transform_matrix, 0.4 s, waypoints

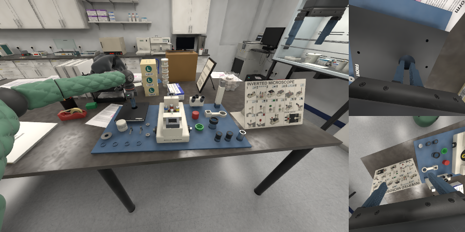R 677 -528 1377, 0 0 -100, 0 100 0, 110. L 905 281 959, -1 0 -100, 100 2 -1, 15. Base. Head -1 36. Camera 150 -4 1415, 80 -2 -60, -3 -100 0
right matrix: -1.000 -0.001 -0.001 0.677 -0.001 1.000 0.002 -0.528 0.001 0.002 -1.000 1.377; gripper: 0.110
left matrix: -0.024 1.000 -0.006 0.905 1.000 0.024 -0.004 0.281 -0.004 -0.006 -1.000 0.959; gripper: 0.015
base: 0.000 0.000 0.000
head: -0.025 0.635

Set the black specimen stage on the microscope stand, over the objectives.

right matrix: -1.000 -0.001 -0.002 0.677 -0.001 1.000 0.001 -0.528 0.002 0.001 -1.000 1.377
left matrix: -0.020 1.000 -0.005 0.905 1.000 0.020 -0.003 0.281 -0.003 -0.005 -1.000 0.953
